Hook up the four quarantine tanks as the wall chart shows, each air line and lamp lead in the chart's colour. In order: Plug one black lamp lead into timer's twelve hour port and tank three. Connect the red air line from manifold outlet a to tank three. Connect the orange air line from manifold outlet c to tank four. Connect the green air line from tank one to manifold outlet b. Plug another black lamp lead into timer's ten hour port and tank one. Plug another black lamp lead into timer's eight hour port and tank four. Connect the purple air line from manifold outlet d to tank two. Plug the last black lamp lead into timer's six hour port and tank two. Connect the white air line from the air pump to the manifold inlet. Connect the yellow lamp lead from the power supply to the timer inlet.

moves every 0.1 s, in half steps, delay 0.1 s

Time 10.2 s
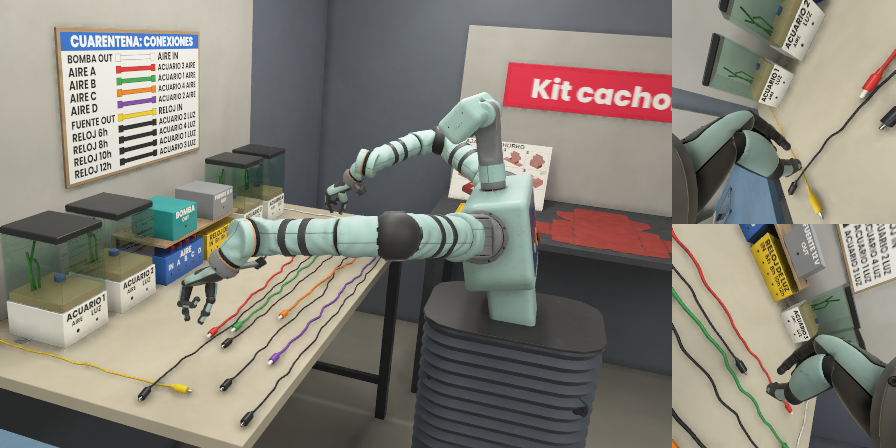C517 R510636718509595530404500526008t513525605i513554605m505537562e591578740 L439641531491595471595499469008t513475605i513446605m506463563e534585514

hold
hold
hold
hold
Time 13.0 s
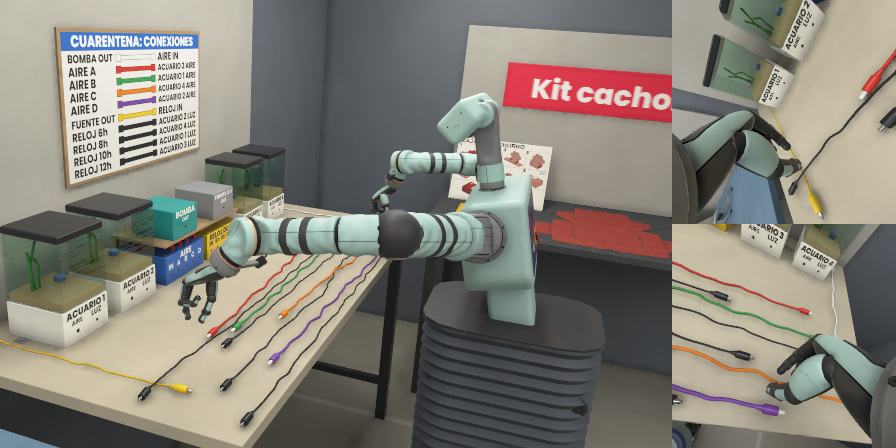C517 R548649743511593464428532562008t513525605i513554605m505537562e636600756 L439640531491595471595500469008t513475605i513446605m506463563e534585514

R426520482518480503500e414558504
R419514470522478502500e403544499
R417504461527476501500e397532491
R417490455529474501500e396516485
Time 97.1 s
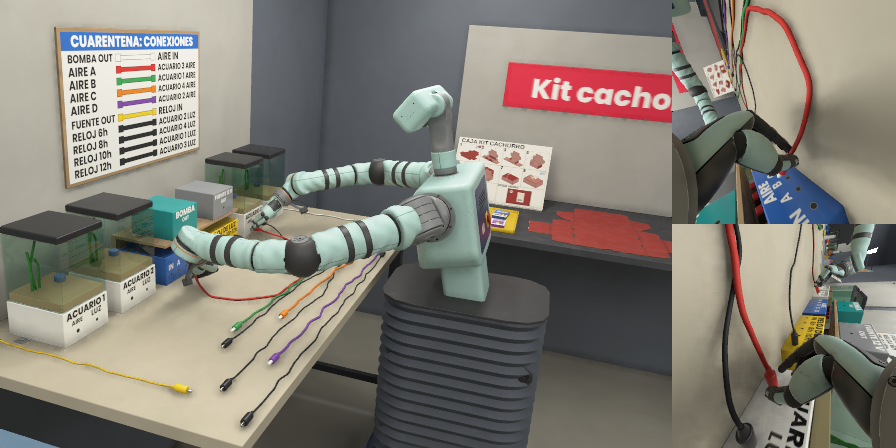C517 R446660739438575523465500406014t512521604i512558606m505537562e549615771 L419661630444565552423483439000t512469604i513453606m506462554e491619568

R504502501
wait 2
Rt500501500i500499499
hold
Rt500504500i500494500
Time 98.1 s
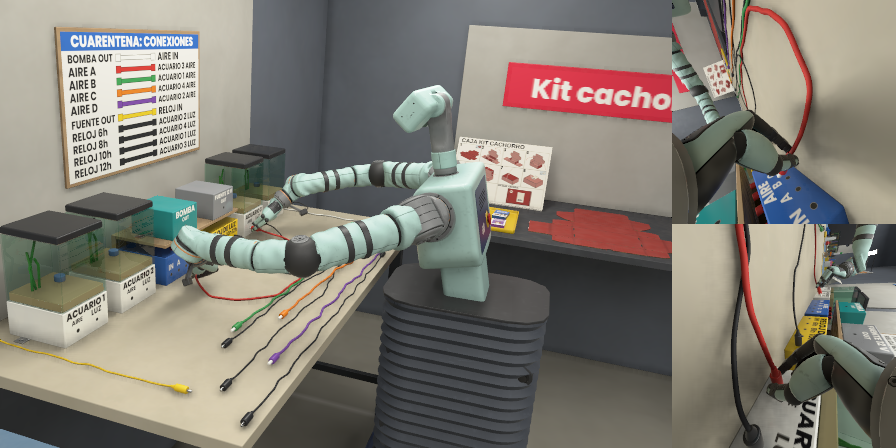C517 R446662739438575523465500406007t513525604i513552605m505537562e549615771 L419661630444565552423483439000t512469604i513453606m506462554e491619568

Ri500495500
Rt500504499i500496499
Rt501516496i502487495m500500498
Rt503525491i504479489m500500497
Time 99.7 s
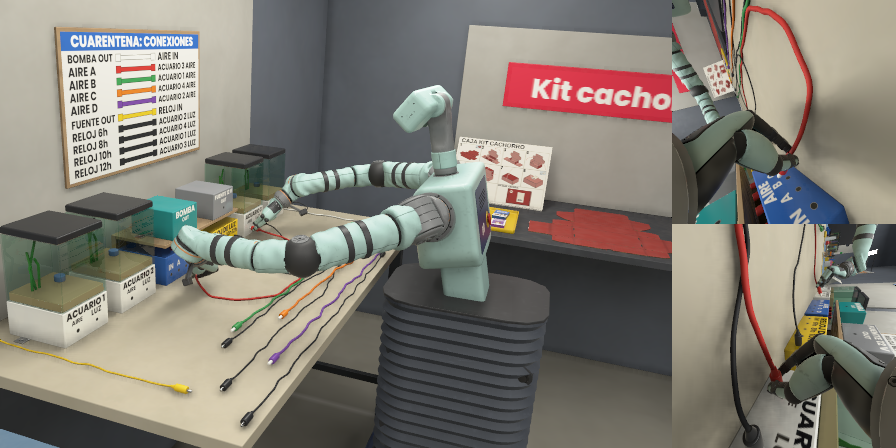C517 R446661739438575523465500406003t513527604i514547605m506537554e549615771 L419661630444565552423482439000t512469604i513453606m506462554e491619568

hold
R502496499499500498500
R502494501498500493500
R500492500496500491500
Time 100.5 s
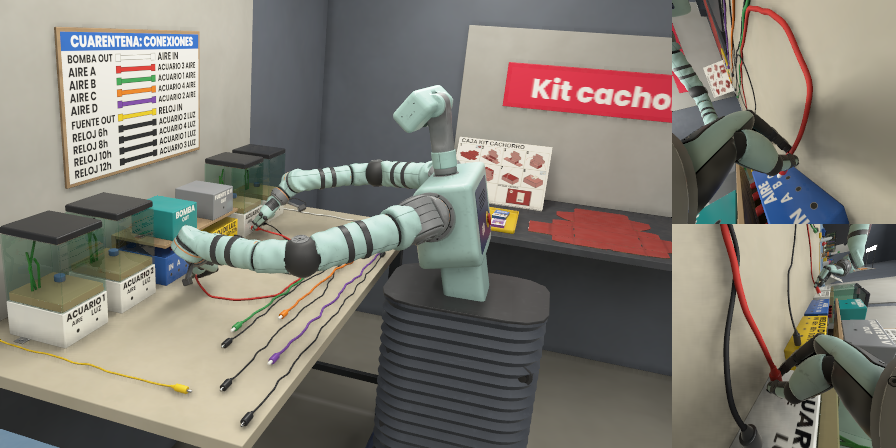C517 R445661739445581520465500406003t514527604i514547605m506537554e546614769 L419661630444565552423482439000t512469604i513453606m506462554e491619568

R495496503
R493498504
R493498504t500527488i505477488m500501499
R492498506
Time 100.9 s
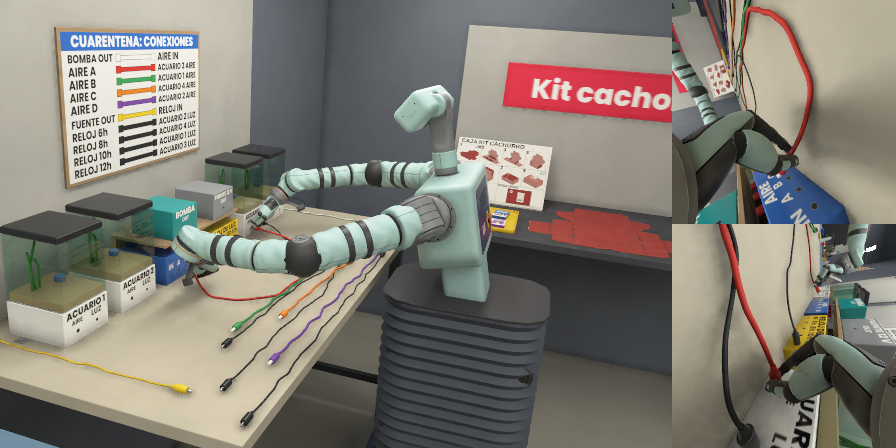C517 R445661739445581520466500406003t516527604i514547605m506537553e545615768 L419661630444565552423482439000t512469604i513453606m506462554e491619569

R490498508
R488500507
R488500507
Rt499526489
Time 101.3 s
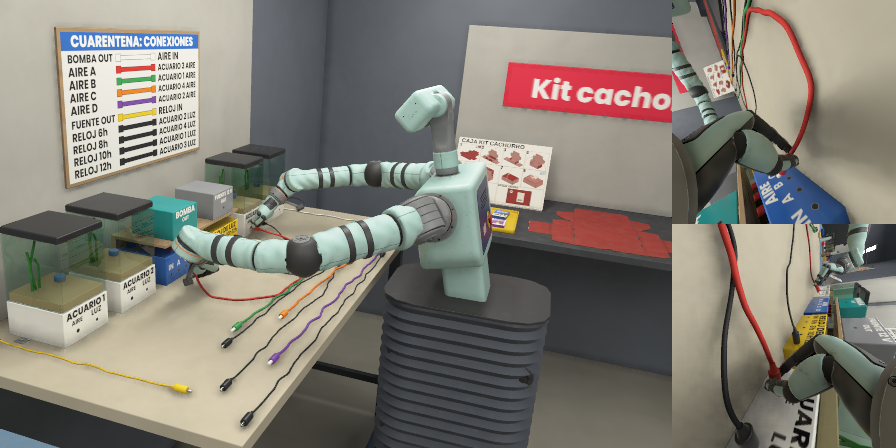C517 R444661739445581520466500406003t518527604i514547605m506538553e544615767 L419661630444565552423482439000t512469604i513453606m506462554e491619569

R490500508
hold
hold
hold
R494500509502498501500
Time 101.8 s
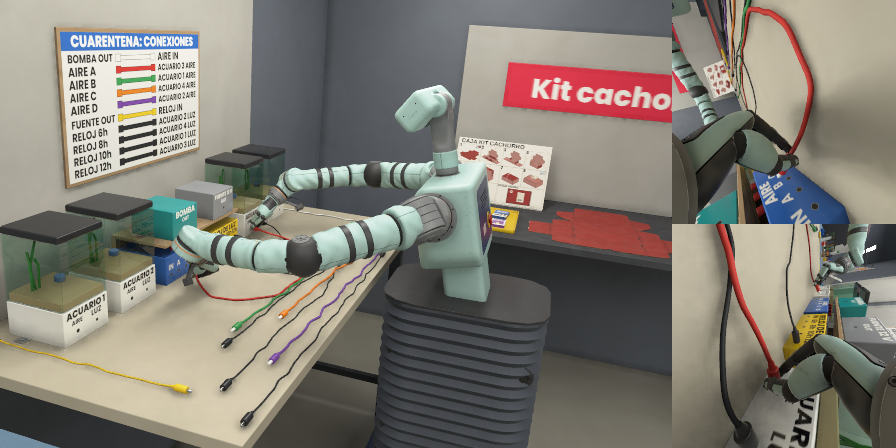C517 R444661739445581520466500406003t520527604i514547605m506538553e544615767 L419661630444565552423482439000t512469604i513453606m506462554e491619569

R494500509502492501500
R495500511499488502500
R494500513499488502500
R494500513501490502500
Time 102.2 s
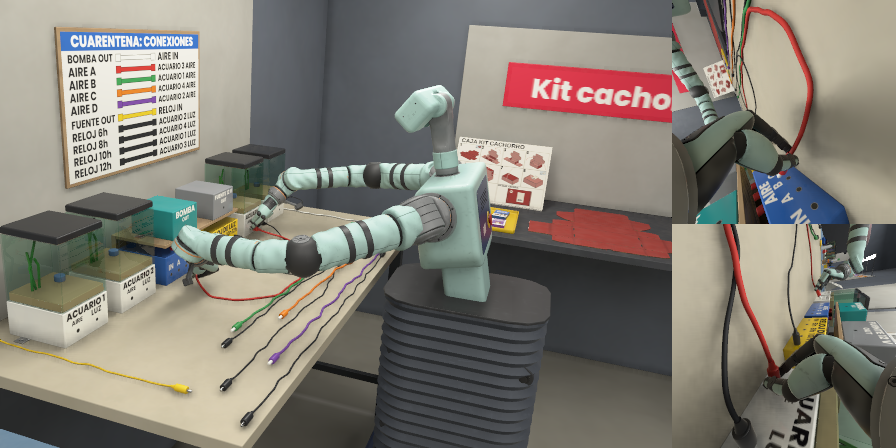C517 R444661739444581516473500404002t521528604i513548605m506538553e544617766 L419661630444565552423482439000t512469604i513453606m506462554e491619569

R494500513501490502500
R495500511500492500500
hold
hold
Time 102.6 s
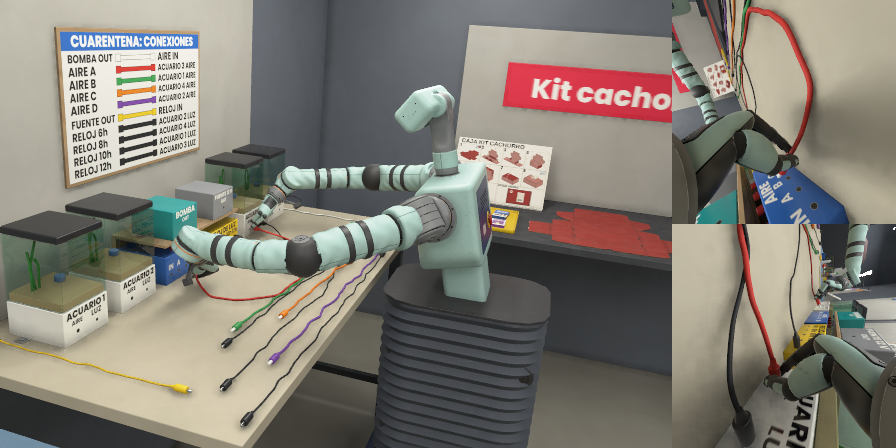C517 R444660740443581512480500402002t521530604i513549605m506538553e543618765 L419661629444565552423483439000t512469604i513453606m506462554e491619569

Rt497518493i504481492
R497500510t498506498i501493498
R500500508t500499500i500501500
Rt500498500
R501498504499502502500t499497500i500500499
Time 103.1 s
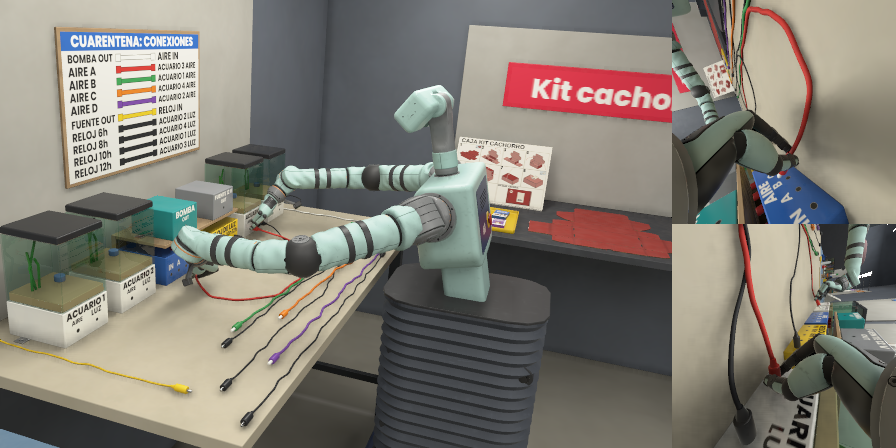C517 R443661740443581512479500402004t522529604i513552606m506538553e543618765 L419661630444565552423483439000t512469604i513453606m506462554e491619569

R504492501501504502500i500501499
R508488500501504502500t498494500i500504499m500500501
R509484498501506504500t495494501i500506500m500500502e502488507
R507482498501508504500t494495501m500499506
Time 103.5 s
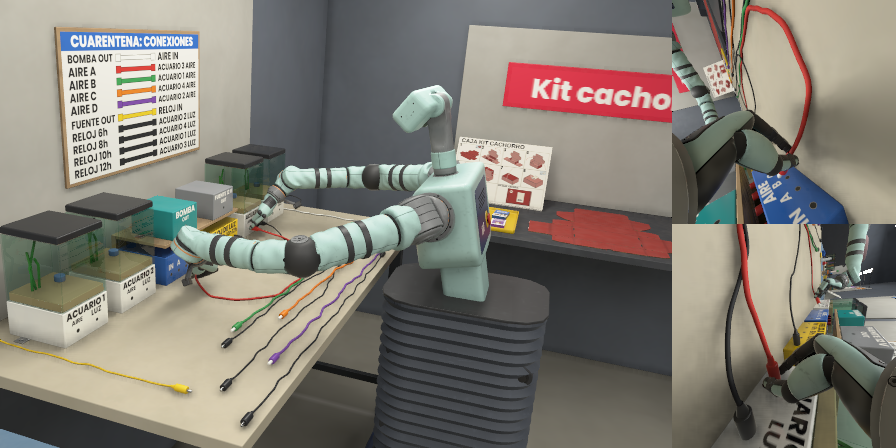C517 R444660740442580514477500403009t520524604i513554605m506538553e545616767 L419661630444565552423483439000t512469604i513453606m506462554e491619568

R509478498501510504500t494497501i500502501m500500505
R511476497502512507500m500500505
R516474494502512507500m500499504
R516478494502510507500t499500500
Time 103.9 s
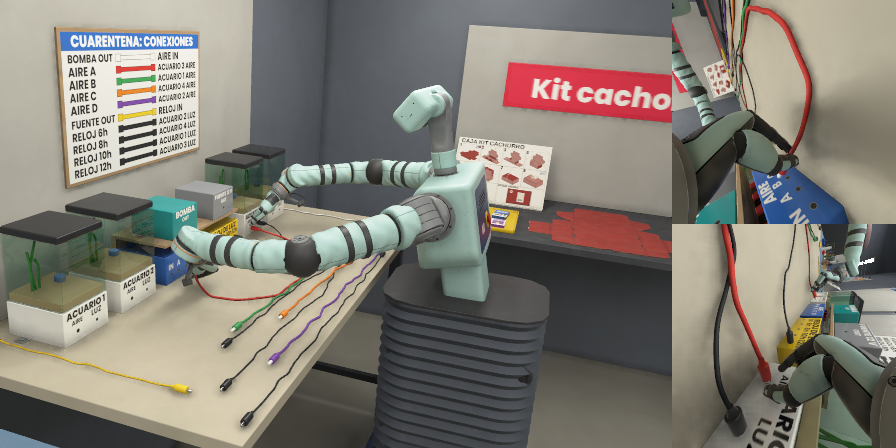C517 R445655740440577520468500405015t514520605i513558606m506537559e548611771 L419661630445565552423483439000t512469604i513453606m506462554e491619568

R516484494501508504500t499500500m500499502
R512488495501506502500
R509492496
R505494497499500502500
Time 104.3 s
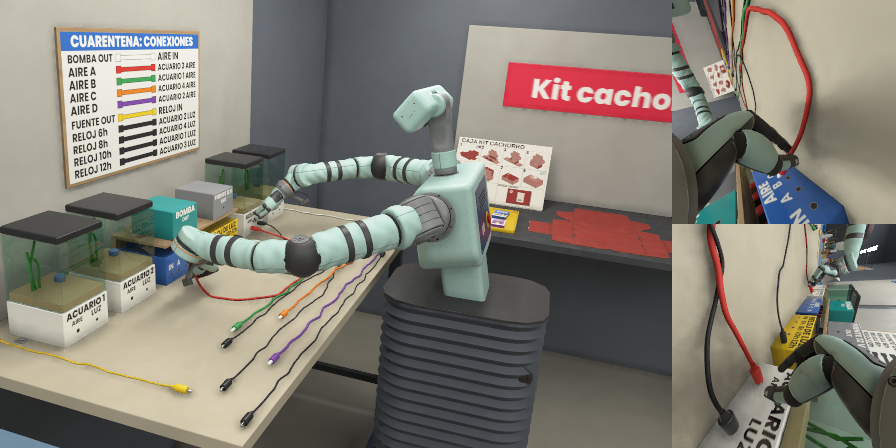C517 R447652739439575525463501407014t513520605i513558606m506536562e550608773 L419661630444565552423483439000t512469604i513453606m506462554e491619568

hold
Rm500501501
Rt500504500i500496500
Rt500505499i500495499
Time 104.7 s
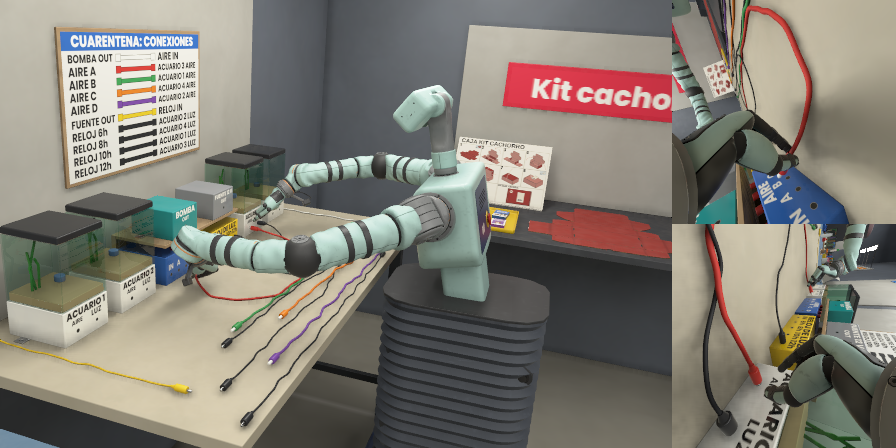C517 R448652739438575524463500407014t513521605i513557606m506537562e550609773 L419661630444565552423483439000t512469604i513453606m506462554e491619568

Rt500509498i501491498m500500498
Rt500502499i500498499m499500500
Rt500503499i500496499m500500499
Rt499497501i499503501m500500501
Rt500498501
hold
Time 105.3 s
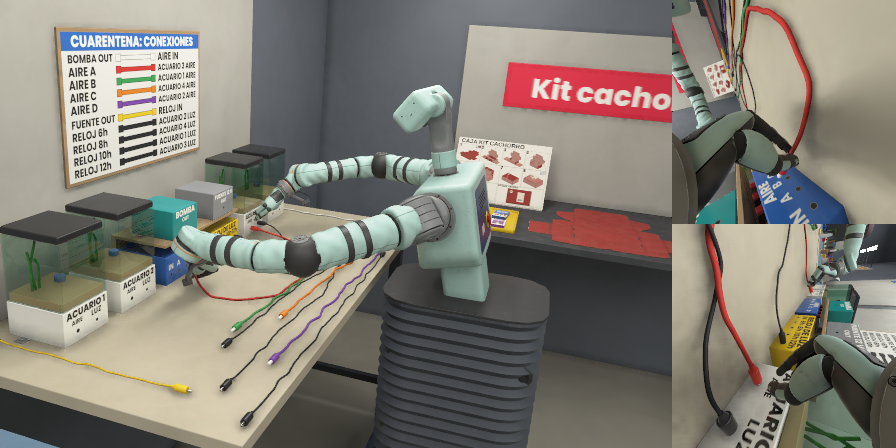C517 R448652739438575524463500407006t513526604i513552605m505537562e550609773 L419661630444565552423483439000t512469604i513453606m506462554e491619568

hold
R506504500i500501500
R509512496
R510518494
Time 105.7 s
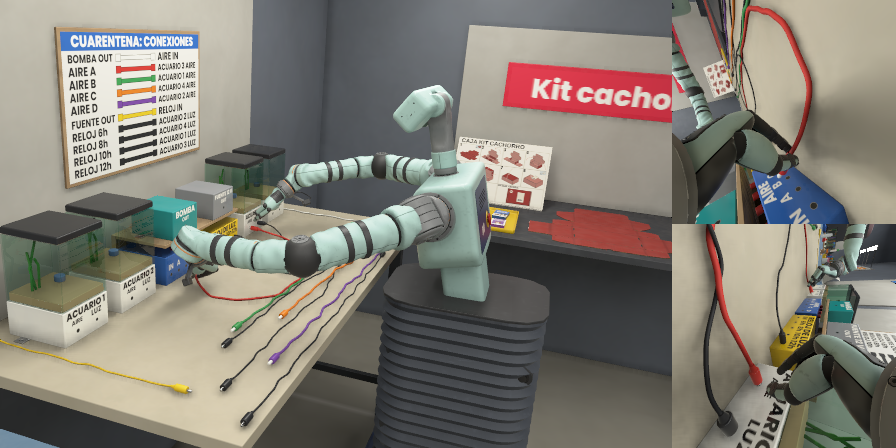C517 R448653739438575524463500407008t513525604i513554605m505537562e551609773 L419661630444565552423483439000t512469604i513453606m506462554e491619568

R510522494
R510522494
R507518496
R505514497
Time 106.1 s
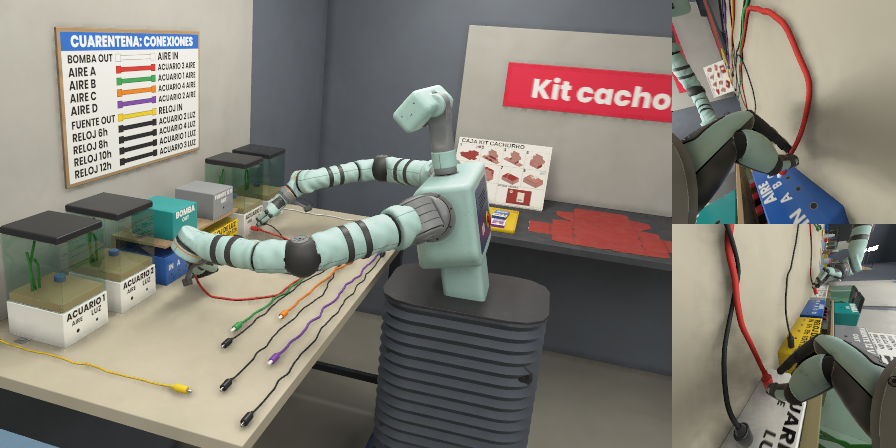C517 R449658738438575524463500407009t513524604i513554605m505537562e551612773 L419661630444565552423483439000t512469604i513453606m506462554e491619568

R504512499501500498500
R504506499e493502494
R502502499e495500497
Re495504497
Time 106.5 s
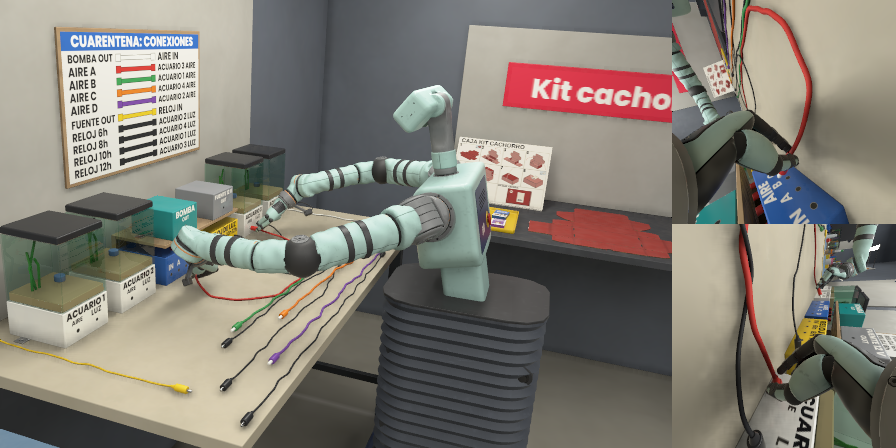C517 R450661738439575525463500407009t513524604i513554605m505537562e551612773 L419661630444565552423483439000t512469604i513453606m506462554e491619568

hold
hold
Rt500502500i500498500
Rt500504499i500497499
Rt500502500i500498500
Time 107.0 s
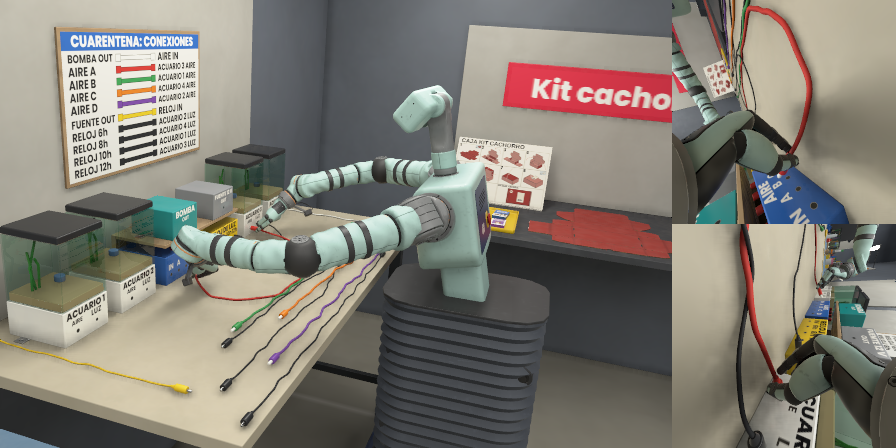C517 R450661738439575525463501407006t513526604i513553605m505537562e551612773 L419661630444565552423483439000t512469604i513453606m506462554e491619568

Rt500503499i500497499
Rt500506498i501494498m500500498
Rt500501500i500499500m499500500
Rt500503499i500497499m500500499
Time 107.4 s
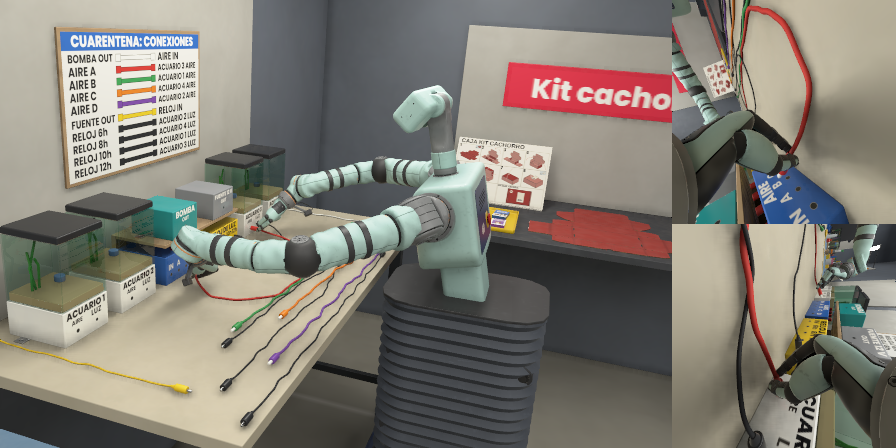C517 R450661738439575525463501407001t513529603i513549604m505537561e551612773 L419661630444565552423483439000t512469604i513453606m506462554e491619568

Rt501507498i501494498m500500497
Rt501509497i501492497m500500497
Rm500500497
Rm500500497
hold
Rm500500497
Ri501493498
Rm500500498
R502496501t501508498m500500498
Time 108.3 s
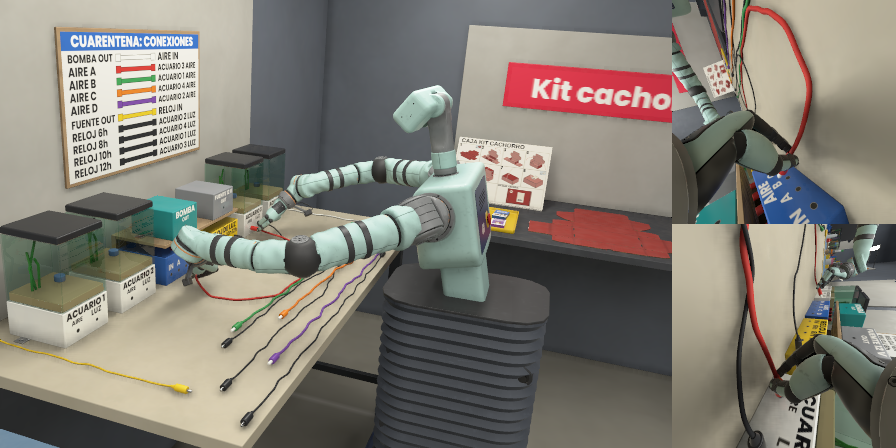C517 R450661738439575525463500407000t513531603i514547604m505537555e551612773 L419661630444565552423483439000t512469604i513453606m506462554e491619568

R499496502
R497496503t500509497i501493497m500501498
R495496505t500509497
R492498506
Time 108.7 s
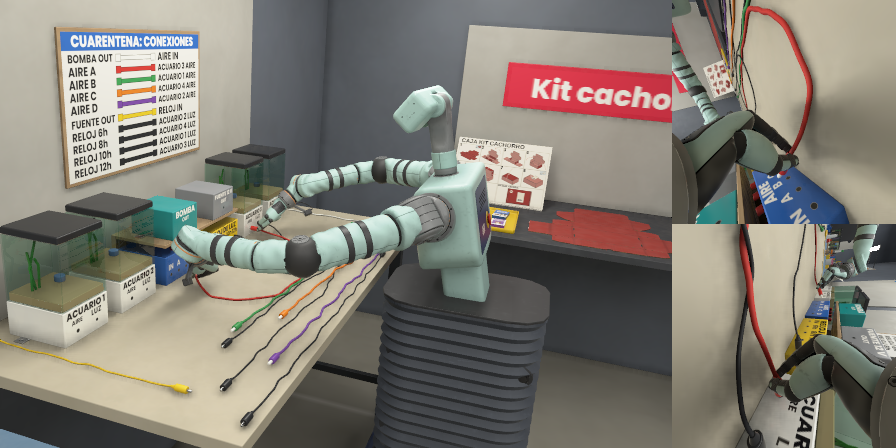C517 R449661738439576524463501407000t514531603i514547604m505538553e550613773 L419661630444565552423482439000t512469604i513453606m506462554e491619568

R492498506499500502500
R492498508
hold
hold
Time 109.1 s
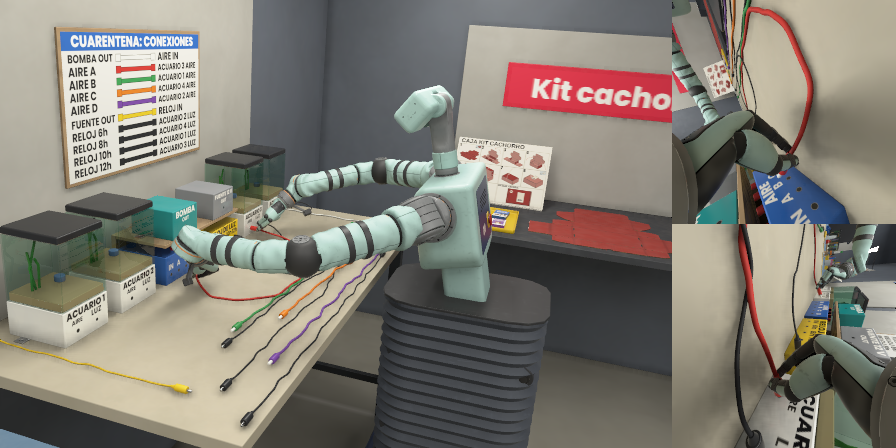C517 R449661738439576524464500407000t514531603i514547603m505538553e550613772 L419661630444565552423482439000t512469604i513453606m506462554e491619569

R492498508t500510497i501491498
R489498510t500511496i502490497
R489498511
R488500513i501490496
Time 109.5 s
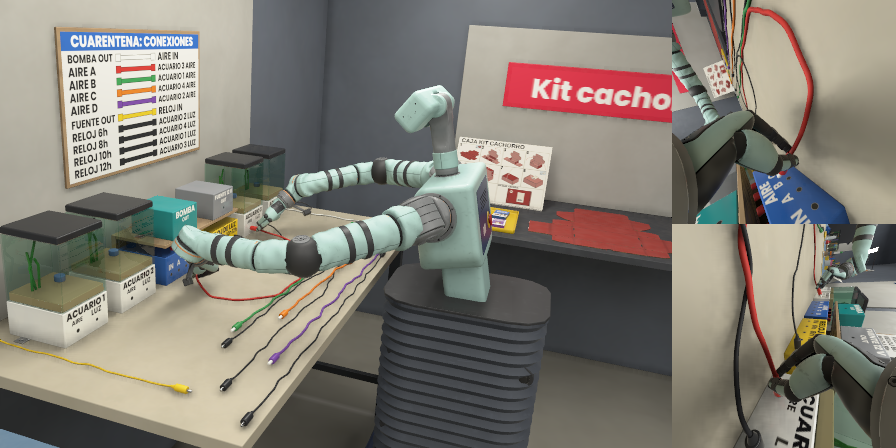C517 R448661738439575524464500407000t515531603i515547604m505538552e550614772 L419661630444565552423482439000t512469604i513453606m506462554e491619569

hold
hold
hold
hold
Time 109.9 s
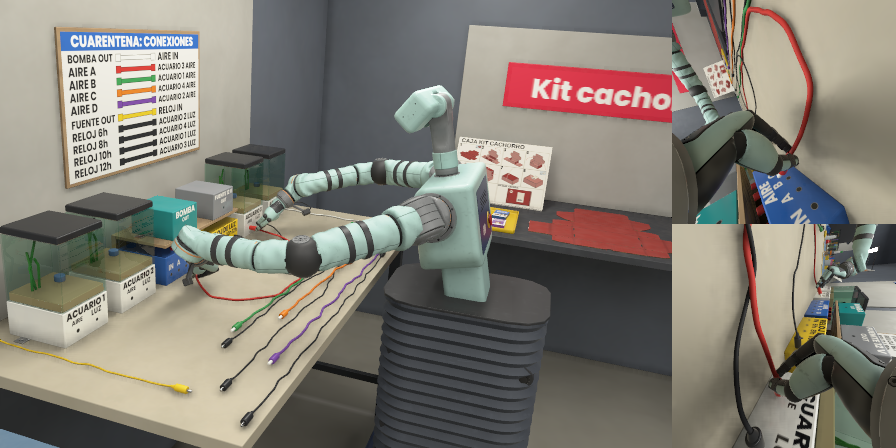C517 R448661738439576524464500407000t514531603i514547604m505538552e550614772 L419661629444565552423482439000t512469604i513453606m506462554e491619569

R496500507t500510497i501492497m500500501 L506488502500498500500
R501500504t499504499i500498499m500498503 L512476501501494498500
R505500503t499496501i499505501m500500505 L522458502499488496500e514490471
R508498502t499494501i499507501m500499505 L533438501500482494500
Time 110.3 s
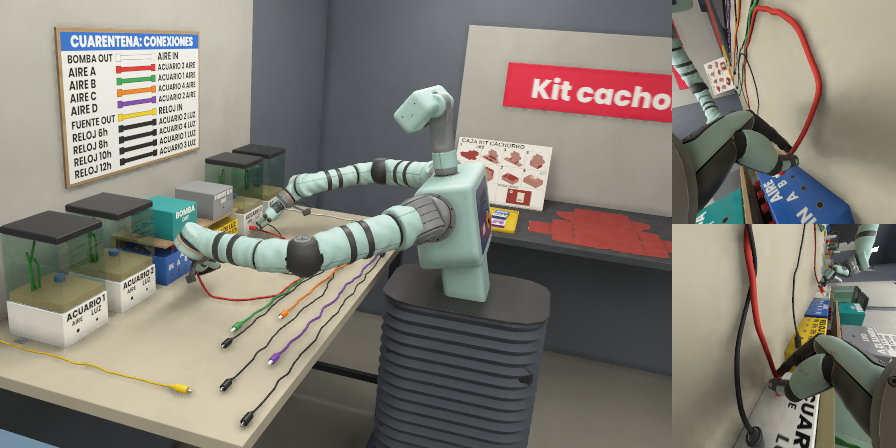C517 R448661738439575524464500407000t513530604i514548604m505537555e550613773 L421656630443566549426484435000t512469604i513453606m506462554e493617564

R510492501t499493501i499507501m500500504 L544420497500476492500t501492498i501508497
R511482497i499505501 L557410497502474492500t501491497i502509496
R514470495t500498500i500501500m500500502 L563408496502472492500t501490497i502511496m500500499
R514462495m500500502 L565410497503472490500t501488496i502512496
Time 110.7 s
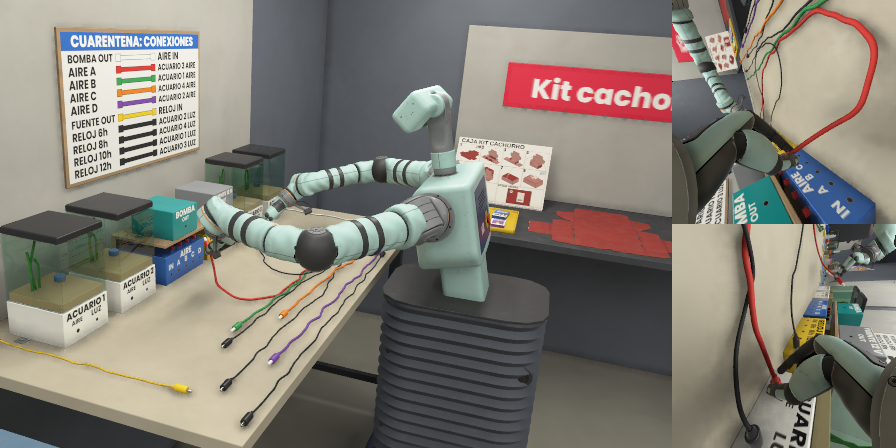C517 R450658738439575524464500407010t512524605i513555605m505537559e552611774 L432638629438569537440487421000t512468604i514453605m506462554e501605551

R513462497i500499500 L567414497505472491500t501487495i502513495
R512464495m500500502 L569418496505472491500t501486495i502514494m500500499
R511470497 L574422495505472491500t502486495
R509476496e500484500 L578428496505472491500
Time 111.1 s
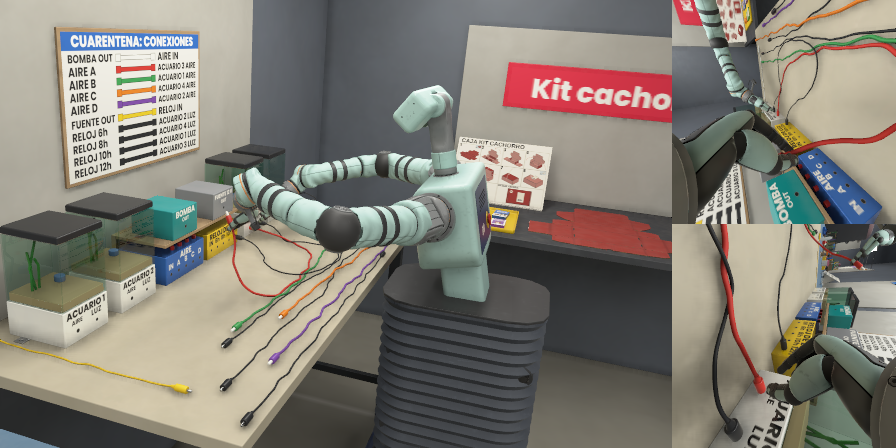C517 R452651737439575524463500407009t513524604i513555605m506537561e553607776 L447621627435572524458493409000t512468604i514455605m506462553e512590542

R507482498m500500501 L578436496505474491500
R504488499 L574446495505478491500
R504494501 L563458496504482493500
R502496501 L555468496503484495500
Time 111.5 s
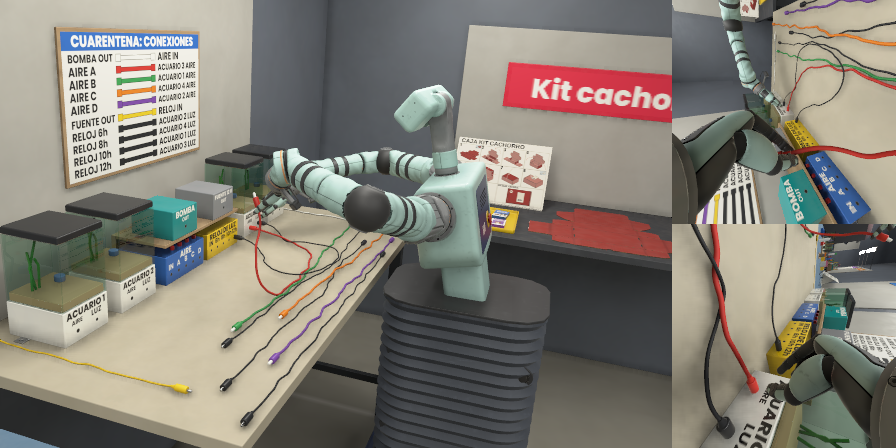C517 R453649737439575524463500407009t513524604i513554605m506536562e554605776 L463609626436575515475498403000t512468604i514455605m506462553e525579538

L547476496503486497500
L538482496501490496500
L525486498501494496500
L515492500501496498500t502488496i502511496
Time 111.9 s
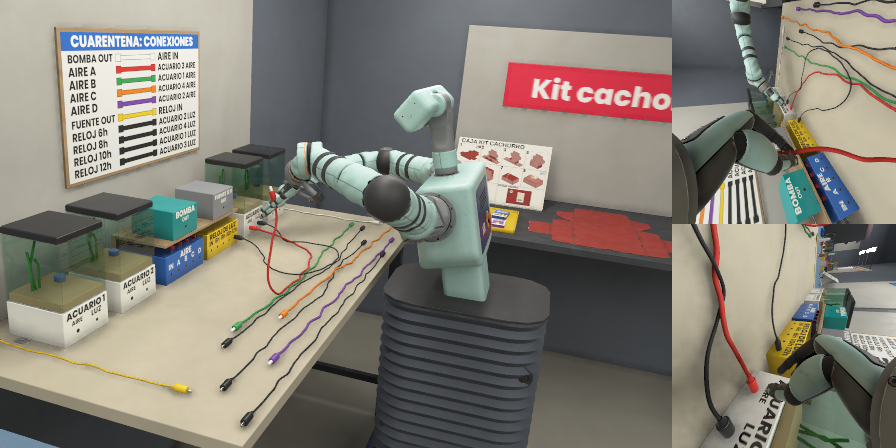C517 R453649737439575524463500407009t513524604i513554605m506536562e554605776 L471606625436576510483499401000t512468604i514455605m506462553e532574537

L506504502t501492498i501507498
L497518503500502500500t501493498i501506498
L486538505498506499500m500500501
L478556506494506500500
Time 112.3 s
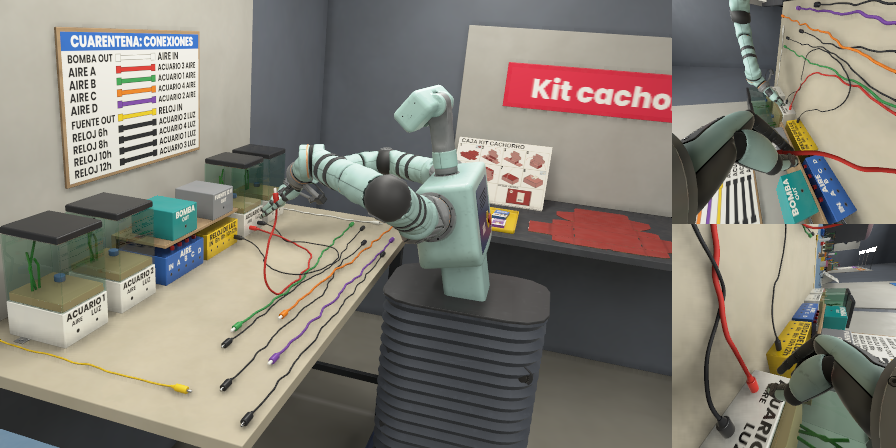C517 R453649737439575524463500407009t513524604i513554605m506536562e554605776 L470611626437577511482499402000t512469605i514454605m506462553e530576537

L469572508493508502500t502492498i501507498
L462584511493510504500t502491497i502509497
L458588511493510504500t502489496i502510496
L453584512493510504500t502487496i502511496m500500499e440558523
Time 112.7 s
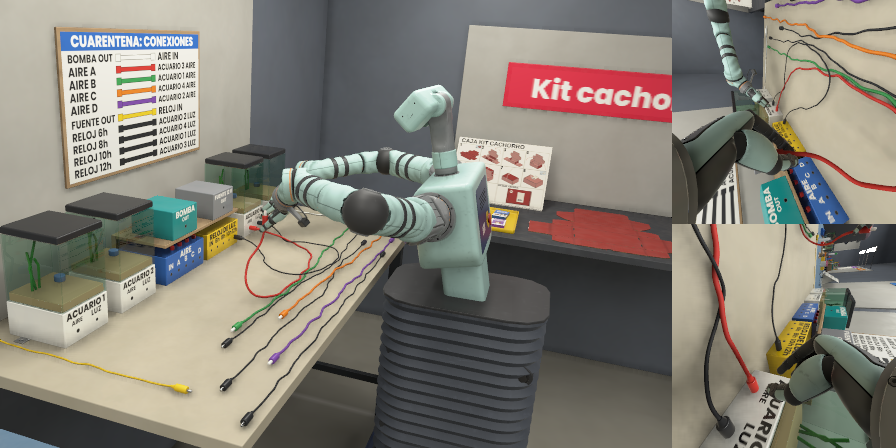C517 R453649737439575524463500407009t513524604i513554605m506536562e554605776 L461629628436576511475493403000t512469605i514455605m506462554e519586539

L445580510491510504500t502486495i501512495
L439574511491510504500t502485495i502514495
L428564512493508504500
L423554510493508504500
